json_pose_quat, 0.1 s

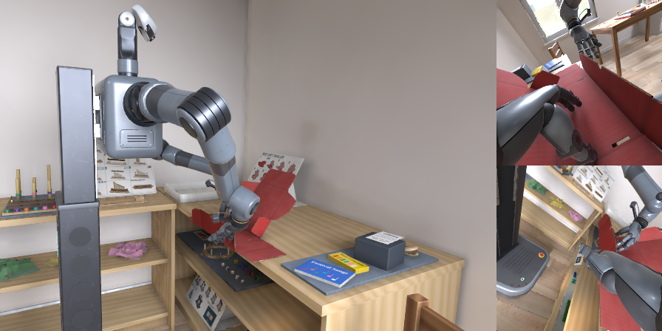R 299 -258 784, -1 -5 -100, 15 99 -5, 27, tips 59 103 74, 33 140 100, 6 153 102, -22 144 97. L 446 46 780, -23 -5 -97, -2 100 -4, 82, tips 17 2 123, 28 -95 125, 6 -97 125, -13 -40 67. Base. Camera -182 -1169 1216, 51 85 -13, 86 -51 3
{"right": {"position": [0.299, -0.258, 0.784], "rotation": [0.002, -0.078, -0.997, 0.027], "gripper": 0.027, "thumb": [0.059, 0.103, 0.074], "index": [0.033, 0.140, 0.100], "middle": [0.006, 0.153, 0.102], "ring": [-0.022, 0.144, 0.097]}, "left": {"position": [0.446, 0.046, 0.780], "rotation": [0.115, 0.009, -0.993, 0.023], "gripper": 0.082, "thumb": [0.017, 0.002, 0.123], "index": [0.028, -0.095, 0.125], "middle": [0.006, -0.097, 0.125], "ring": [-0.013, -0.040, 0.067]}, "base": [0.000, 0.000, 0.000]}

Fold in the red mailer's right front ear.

{"right": {"position": [0.332, -0.261, 0.793], "rotation": [0.002, -0.056, -0.996, 0.067], "thumb": [0.058, 0.103, 0.074], "index": [0.033, 0.142, 0.097], "ring": [-0.022, 0.145, 0.097]}, "left": {"position": [0.441, 0.051, 0.768], "rotation": [0.127, 0.008, -0.992, 0.007], "gripper": 0.067, "thumb": [0.018, -0.002, 0.124], "index": [0.028, -0.096, 0.125], "middle": [0.006, -0.089, 0.126]}}
